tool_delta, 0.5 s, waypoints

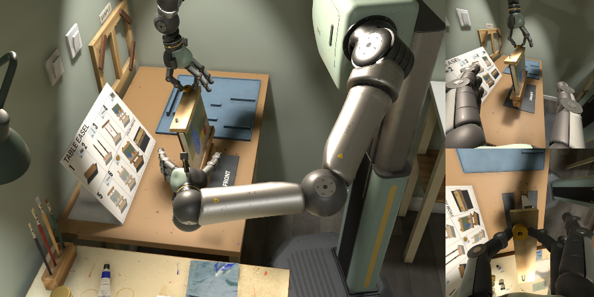R -142 915 1358, 18 98 -3, 97 -18 -14, 22, tips 0 -20 145, 23 78 145, 0 19 146, -23 78 145. L -112 893 985, -5 15 99, 100 1 5, 126, tips 0 76 145, 23 -74 147, 0 -74 147, -23 -74 147. Base. Camera 1249, -2 66 75, 100 3 0

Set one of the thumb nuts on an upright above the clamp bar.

R500500500500500627485t500520492i500500500m500469485r500500500 L500500500500500500500 B500500500
